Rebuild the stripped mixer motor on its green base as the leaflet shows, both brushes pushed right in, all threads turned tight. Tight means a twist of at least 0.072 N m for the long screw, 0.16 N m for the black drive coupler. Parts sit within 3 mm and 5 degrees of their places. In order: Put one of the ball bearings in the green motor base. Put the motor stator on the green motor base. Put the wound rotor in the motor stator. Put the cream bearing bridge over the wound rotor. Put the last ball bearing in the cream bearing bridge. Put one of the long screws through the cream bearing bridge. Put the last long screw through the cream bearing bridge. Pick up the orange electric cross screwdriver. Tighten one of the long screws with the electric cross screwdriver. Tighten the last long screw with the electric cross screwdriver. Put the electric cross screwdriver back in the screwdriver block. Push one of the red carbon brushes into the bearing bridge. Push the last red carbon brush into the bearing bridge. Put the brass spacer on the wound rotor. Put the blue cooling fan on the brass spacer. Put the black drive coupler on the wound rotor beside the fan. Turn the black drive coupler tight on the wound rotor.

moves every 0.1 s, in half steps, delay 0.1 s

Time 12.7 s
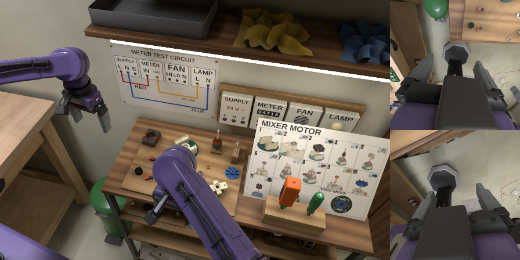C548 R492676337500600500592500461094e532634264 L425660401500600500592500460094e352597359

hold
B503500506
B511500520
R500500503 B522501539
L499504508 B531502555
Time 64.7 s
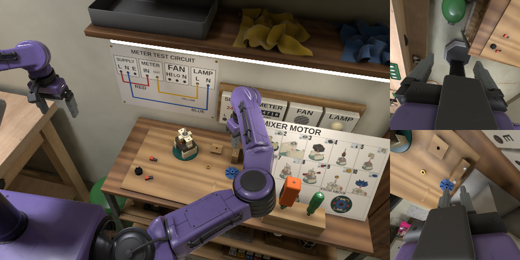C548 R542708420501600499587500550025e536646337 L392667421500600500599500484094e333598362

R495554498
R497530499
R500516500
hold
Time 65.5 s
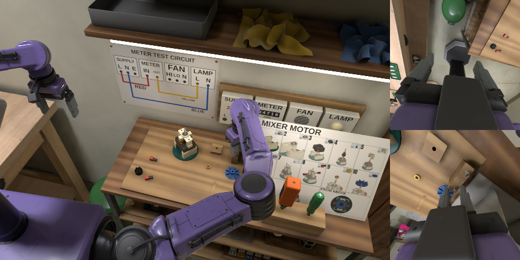C548 R542717420500600500587500550025e537650337 L392667421500600500599500484094e333598362

R500500500500500500475
hold
hold
hold
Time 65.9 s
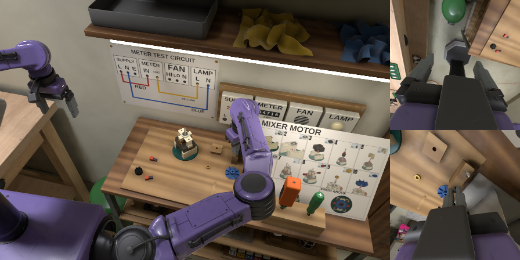C548 R542717420500600500587500550008e537650337 L392667421500600500599500484094e333598362

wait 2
R500494500
R500470500
R500438500
R498410501
R491396500
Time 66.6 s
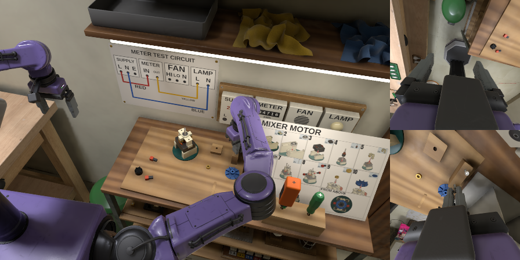C548 R542713420500600500587500550008e537649337 L392667421500600500599500484094e333598362

R467400506e492470501
R439412511500498500500
R407432517
R386450520500496500500
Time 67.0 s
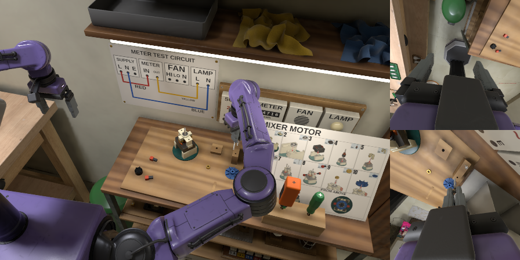C548 R538696421500600501587500550008e536644337 L392667421500600500599500484094e333598362

R374466521
R370478522498496501500e471476539
R370490522498496501500
R376498522
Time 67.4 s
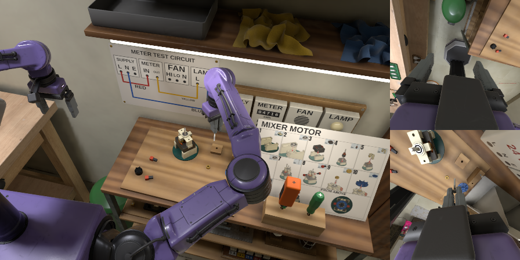C548 R518689424501600500586499552008e532638342 L392667421500600500599500484094e333597362

R396508517
R422512512501498502500
R457512506
hold
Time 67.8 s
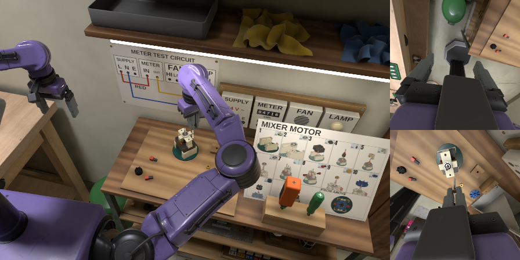C548 R499690428501600500585500553008e526635349 L392667421500600500599500484094e333597362

hold
hold
hold
hold
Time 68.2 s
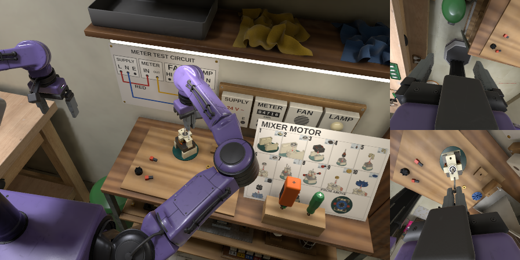C548 R497691428500600500585500553008e526635349 L392667421500600500599500484094e333597362

hold
R500506500
R500510500
R500516500
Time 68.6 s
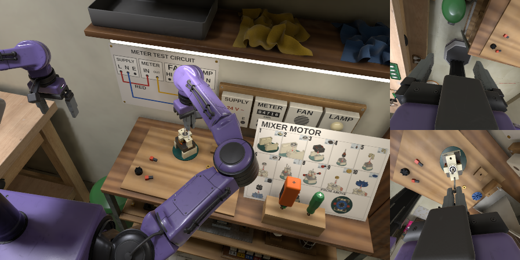C548 R497691428500600500585500553008e526635349 L392667421500600500599500484094e333597362

R500514500
hold
hold
R499502498
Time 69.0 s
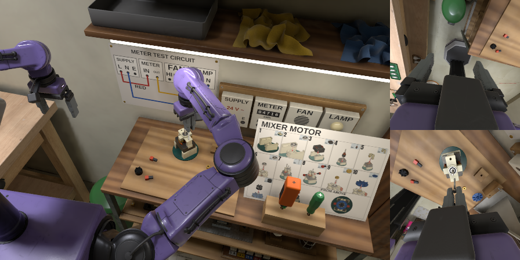C548 R497693428500600500585500553008e526636349 L392667421500600500599500484094e333597362

hold
hold
hold
R498522501e503516503
R498544501
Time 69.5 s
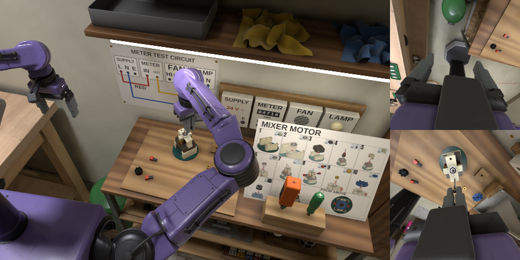C548 R497694428500600500585500553008e526636349 L392667421500600500599500484094e333597362

R500568500
R501572502
R500562500
R500542500
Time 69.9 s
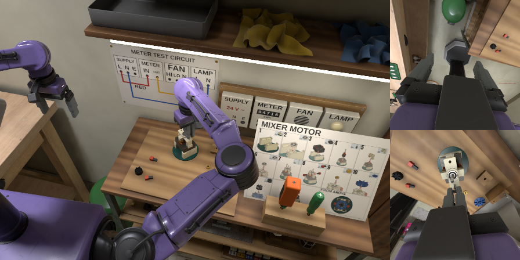C548 R497704428500600500585500553008e527640350 L392667421500600500599500484094e333598362

R499524498
R500516500
R500510500
R500504500
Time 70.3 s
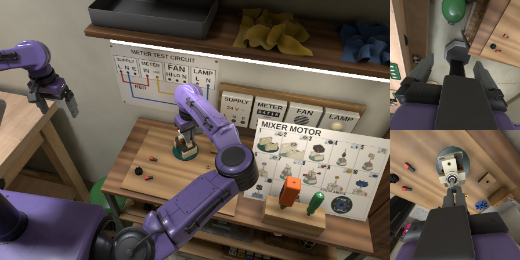C548 R497709428500600500585500553008e527642351 L392667421500600500599500484094e333598362

hold
hold
R500500500500500500517
R503498501
R512484501500506500500
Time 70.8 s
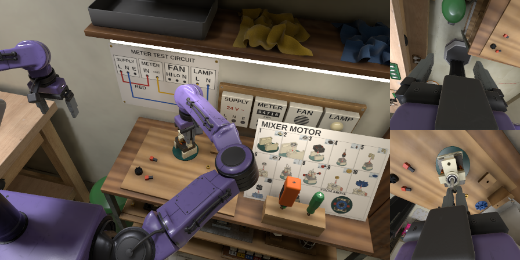C548 R497709428500600500585500553024e527642351 L392667421500600500599500484094e333598362

R528470503500514500500e506494489
R569468507502536499500e512498484
R612478512500556500500e514500478
R649490515500574500500e513506485
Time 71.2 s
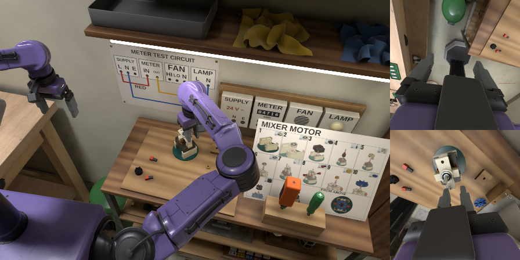C548 R501706429500600500589500546025e528641350 L392667421500600500599500484094e333598362

R665502517500580500500e509512492
R665512517499580498500
R653520516499576498500
R619528513501560497500
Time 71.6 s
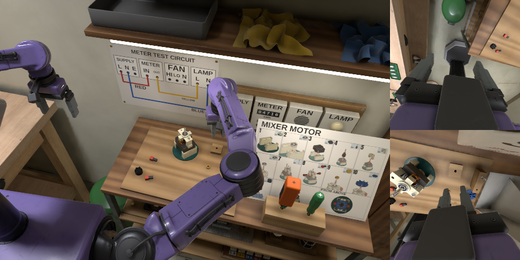C548 R527705431499600500600501504025e530643348 L392667421500600500599500484094e333598362

R581532510501542497500
R544526505501522497500
R519514503
hold
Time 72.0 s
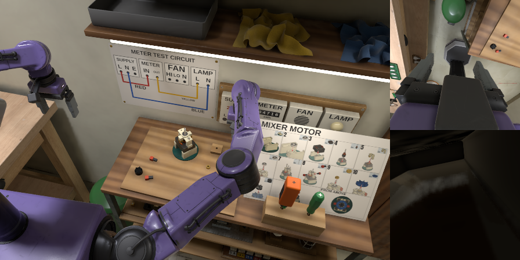C548 R544710433500600500597500475025e528646351 L392667421500600500599500484094e333598362

hold
hold
hold
R498516501
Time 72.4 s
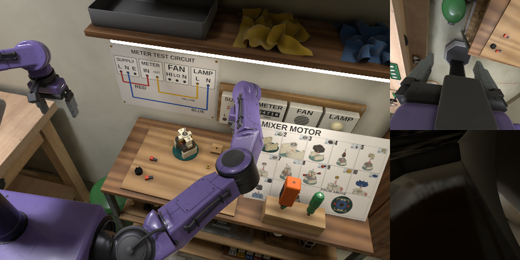C548 R545710433500600500597500474025e528646351 L392667421500600500599500484094e333598362

R497530499
R497538499
R499534498
R500522500
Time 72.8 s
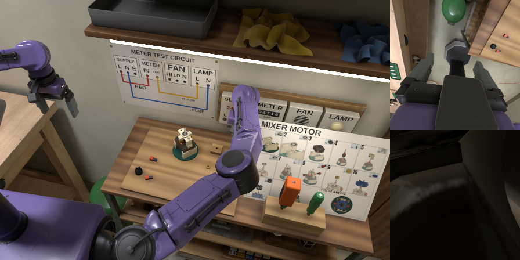C548 R544715433501600500597499474025e528647352 L392667421500600500599500484094e333598362

hold
hold
hold
R500500500501500502475
hold
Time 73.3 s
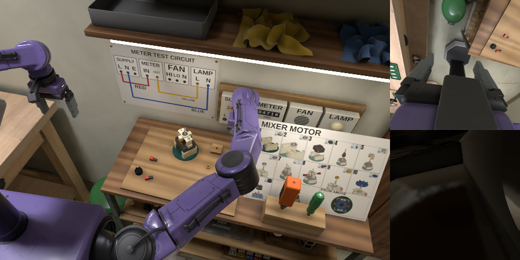C548 R544717433501600500597499474025e528648352 L392667421500600500599500484094e333598362

hold
hold
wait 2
R500494500
R500470500e502494495
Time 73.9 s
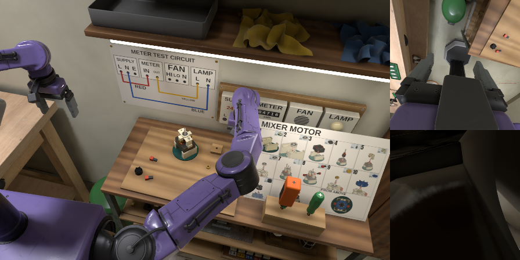C548 R544717433500600500597500474008e528648352 L392667421500600500599500484094e333598362

R499438498e502482495
R498410496e500470491
R494396496500498500500e497464493
R477390497499492498500e493460494
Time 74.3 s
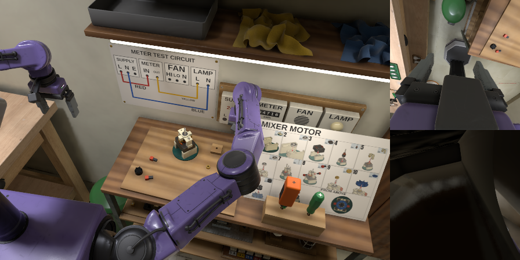C548 R544709433500600501597500474008e528646351 L392667421500600500599500484094e333598362

R455390502499482498500
R419398509499466498500
R388410519498454501500
R362432524498444501500e468468523
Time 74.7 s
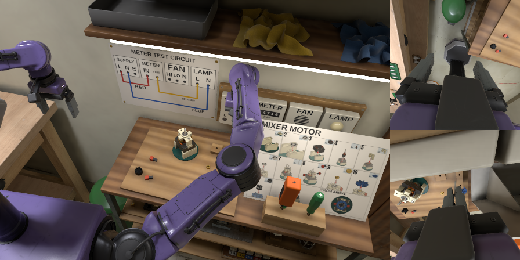C548 R538691433501600501599500483008e527639350 L392667421500600500599500484094e333598362

R350452527498438501500e464478531
R344478527500434500500e463486534
R346498527501434502500e459492540
R354520525501438502500e459502542
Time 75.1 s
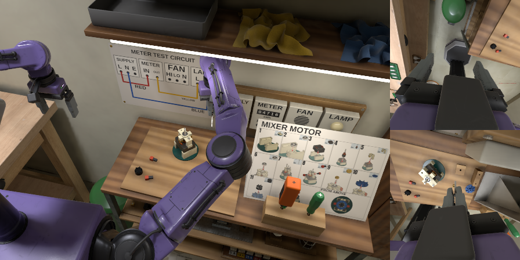C548 R514681438501600500598499518008e521634354 L392667421500600500599500484094e333598362

R369536520501446502500e465512539
R404548516500460500500
R441550511500476500500
R476536504
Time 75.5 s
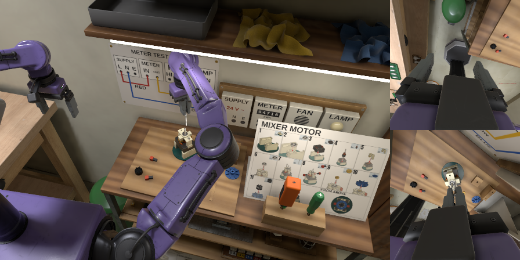C548 R491686442500600500587500549008e515635361 L392667421500600500599500484094e333598362

R492518501501496502500
hold
hold
hold
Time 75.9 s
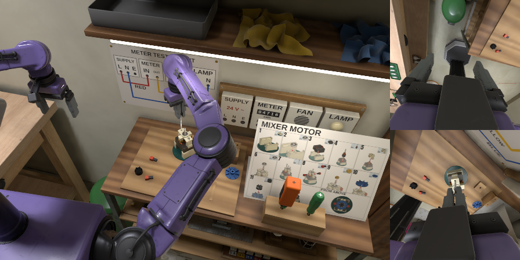C548 R488690442500600500585500553008e514636362 L392667421500600500599500484094e333598362

hold
R500502500
R500504500
R499508498
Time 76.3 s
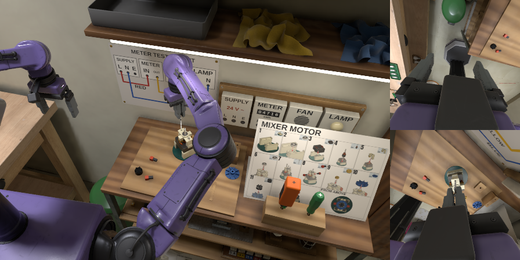C548 R488691442500600500585500553008e514636362 L392667421500600500599500484094e333598362

R499510498
R500512500
R500512500
R500510500
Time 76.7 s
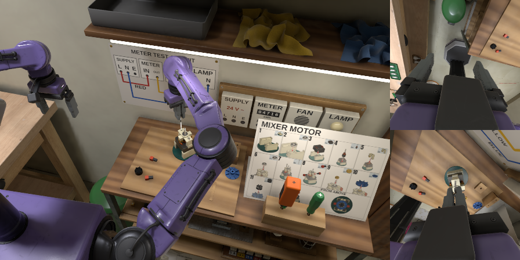C548 R488692442500600500585500553008e514637362 L392667421500600500599500484094e333598362

hold
hold
hold
R501502502
R501500502
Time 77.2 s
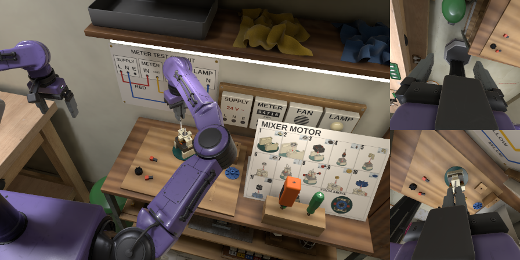C548 R488693442500600501585500553008e514637362 L392667421500600500599500484094e333598362

hold
R501502502
R501504502
R500506500
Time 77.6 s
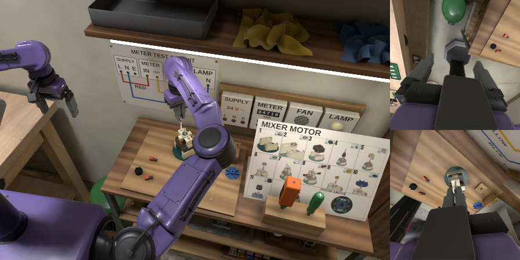C548 R488693442500600500585500553008e514637362 L392667421500600500599500484094e333598362

hold
hold
hold
R500504500
R500502500
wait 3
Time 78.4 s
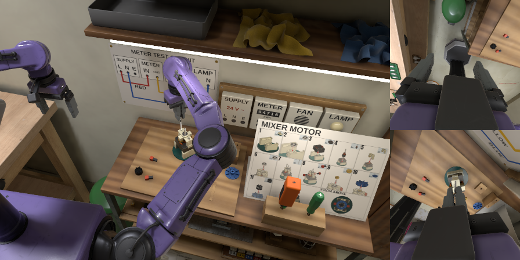C548 R488693442500600500585500553008e514637362 L392667421500600500599500484094e333598362

hold
R501502502
hold
R503502501
R502502499
R503502497
hold
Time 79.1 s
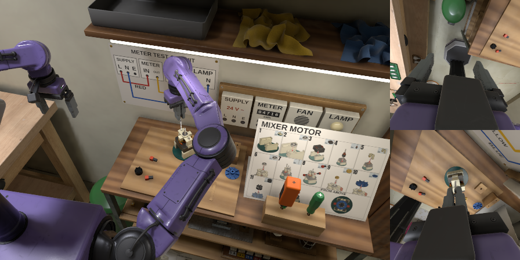C548 R488693442500600500585500553008e514637362 L392667421500600500599500484094e333598362

R501502497
R497502499
hold
R496502502
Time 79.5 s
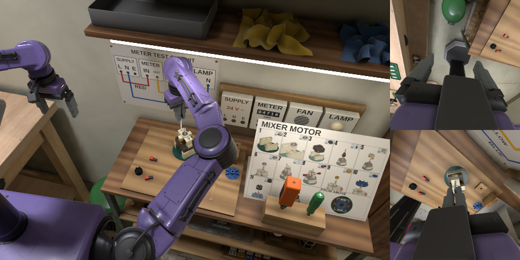C548 R488693442500600501585500553008e514637362 L392667421500600500599500484094e333598362

R497502503
hold
R502502504
hold
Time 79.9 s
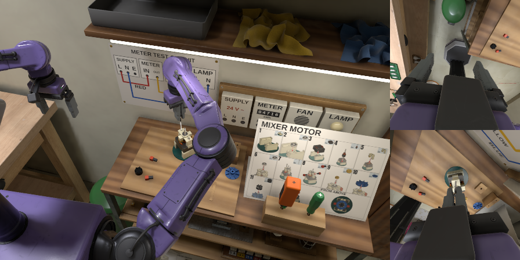C548 R488693442500600500585500553008e514637362 L392667421500600500599500484094e333598362

R503502501
R502504499
R501504497
hold
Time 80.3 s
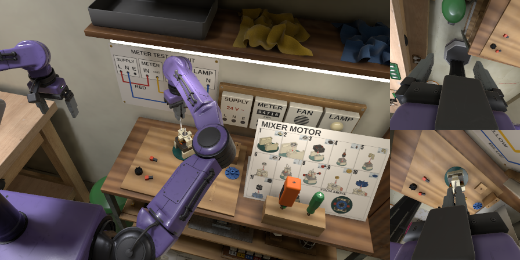C548 R488693442500600500585500553008e514637362 L392667421500600500599500484094e333598362

hold
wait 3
R503502501
hold
hold
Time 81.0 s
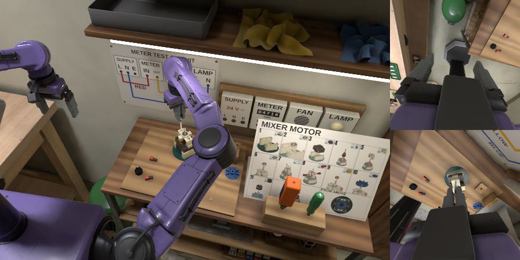C548 R488693442500600501585500553008e514637362 L392667421500600500599500484094e333598362

R502502499
R501502497
hold
R499502498
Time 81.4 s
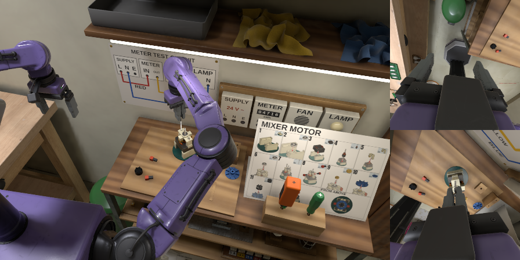C548 R488693442500600501585500553008e514637362 L392667421500600500599500484094e333598362

R496502500
hold
R495502504
R498502505
